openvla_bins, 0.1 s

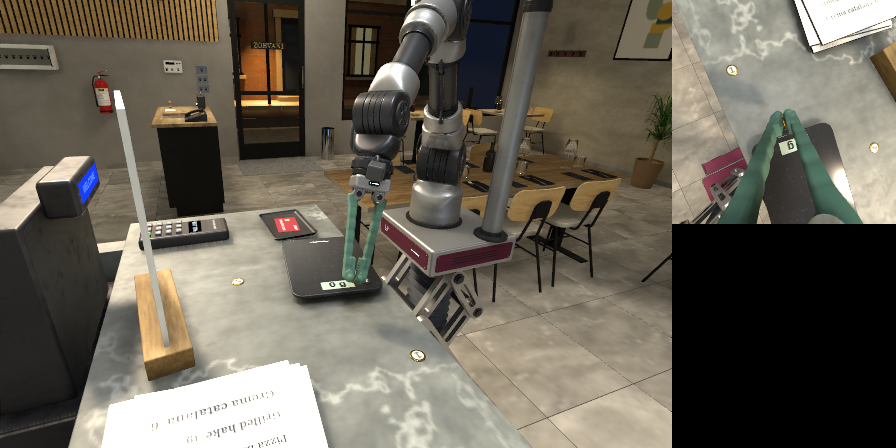R 31 80 618, -16 99 3, -96 -15 -22, 0. Camera 400, 3 -91 -41

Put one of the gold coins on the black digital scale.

118 122 144 131 124 133 1
